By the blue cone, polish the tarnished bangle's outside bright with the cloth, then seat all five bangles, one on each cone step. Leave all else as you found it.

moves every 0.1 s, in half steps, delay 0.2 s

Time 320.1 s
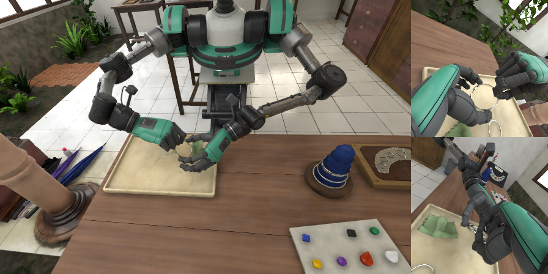C545 R468605345533594506592469476000t519540607i519554607m506545563r490543556l478542551e405575423 L474609341408531522518484597061t514487625i521418625m504404626r488410621l472409607e596594398

Rt500501500i500499500
Rt500499500i500501500
Rt500498500i500502500
Rt500497500i500503500
Rt500496500i500503500
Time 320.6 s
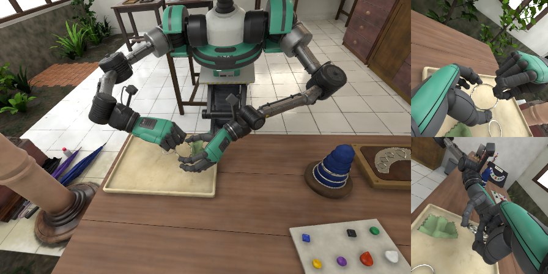C545 R468605345533594506592469476000t518539607i519555607m506545563r490543556l478542551e405575423 L474609341408531522518484597061t515487625i521417625m504404626r488410621l472409607e596594398

Rt500494500i499506500m500499504r500499504l500499503
Rm500499507
Rt499497500m500499507r500498507l500498506
Rm500500506l500499503
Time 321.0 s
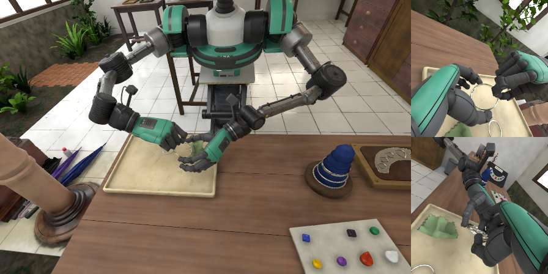C545 R468605345533594506592469476004t518533607i518561607m506543568r490542559l478540553e405575423 L474609341408531522518484597061t515487625i521417625m504404626r488410621l472409607e596594398

Rm500500504r500501503
Rt500499500r500500502l501500502
R500496500m500500502r500500502
R496488500
R490478501r500499501l500500502
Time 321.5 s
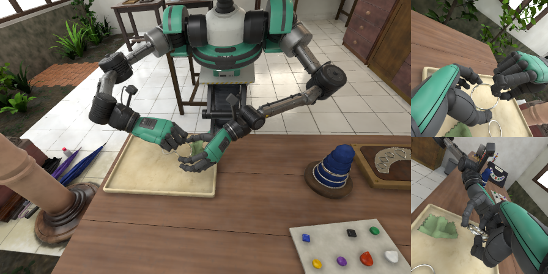C545 R468605345533594506592469476006t517532607i518562607m506543573r490541564l479539557e405575423 L474609341408531522518484597061t515487625i521417625m504404626r488410621l472409607e596594398

R480472500r500499501
R478476502
R488486501
hold
